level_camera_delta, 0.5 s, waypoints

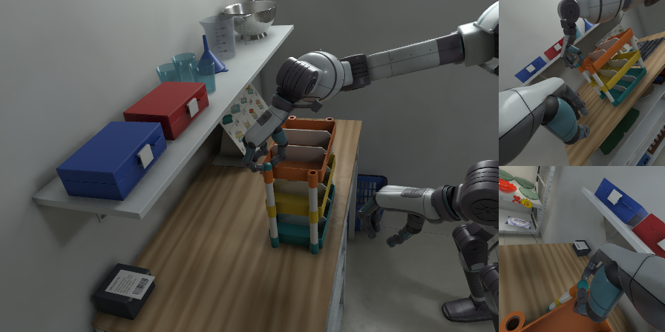R -22 584 858, 0 100 1, -93 0 -37, 9, tips 24 36 133, 27 76 135, 9 55 79. L 222 611 601, -23 97 11, 76 25 -61, 20, tips 22 -38 153, 34 -78 154, 9 -78 154. Base. Camera 883, -6 55 83, 99 12 0

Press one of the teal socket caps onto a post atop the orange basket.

R500510500500500500491t502520492i504480489m500500502 L500500500500500500501t500500500i500500500m500500500 B500500500
